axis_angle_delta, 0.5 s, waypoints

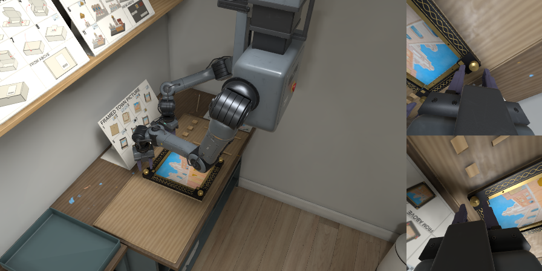R 490 -112 92, 0 -1 -100, -96 29 -1, 38. L 490 126 90, 0 0 -100, 75 67 0, 42. Base. Camera -241 1069 1370, 30 -67 -68, -90 -43 2

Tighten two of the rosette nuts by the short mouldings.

right position: 0.0 0.0 -0.2; rotation: 0.01 0.00 1.00 4.5; gripper: 4.1
left position: 0.0 0.0 0.0
base: 0.0 0.0 0.0
